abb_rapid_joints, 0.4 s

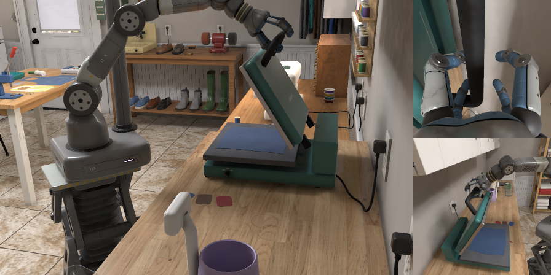R joints -66 29 56 -26 43 77, 329 531 420, 59 59 -55, 78 -22 59, 59, tips 0 -37 123, 36 0 123, 0 36 123, -35 0 123. Torso joints 306. Camera 1377 -312 605, -82 45 -34, 49 87 -3
MoveAbsJ [-66.1,29.1,56.0,-25.9,43.0,76.7], vmax, fine, tool0;
g_MoveTo 59.4;
Set_thumb [0.0,-36.9,123.5];
Set_index [36.0,0.0,122.8];
Set_middle [0.0,36.0,122.9];
Set_ring [-35.2,0.0,123.0];
Set_torso [306.1];

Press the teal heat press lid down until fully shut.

MoveAbsJ [-64.8,35.1,49.8,-24.7,42.5,75.0], vmax, fine, tool0;
g_MoveTo 60.3;
Set_index [36.9,0.0,122.9];
Set_middle [0.0,36.9,123.0];
Set_ring [-38.0,0.0,123.0];
